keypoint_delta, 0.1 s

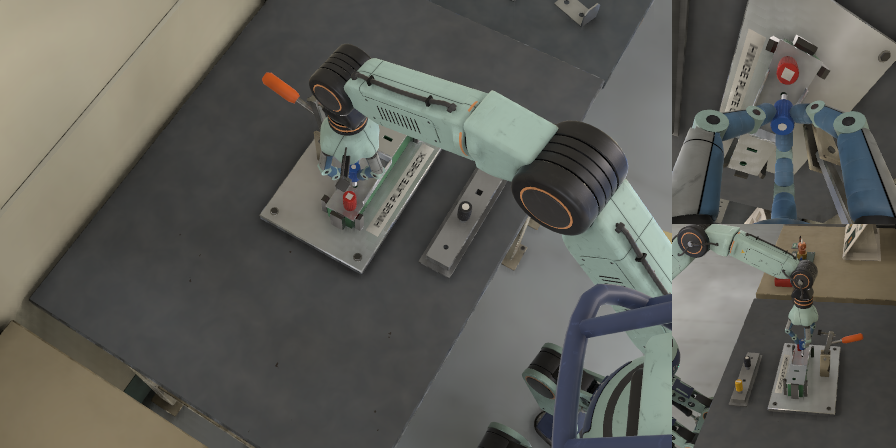R -25 1200 651, 2 100 -1, -81 2 59, 16, tips 0 -17 145, 13 8 144, -13 8 144. Base. Camera 1314, -4 91 42, 100 4 0

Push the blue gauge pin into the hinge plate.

R500506500488501509512500492t500514493i481490488m518488488 B500500500
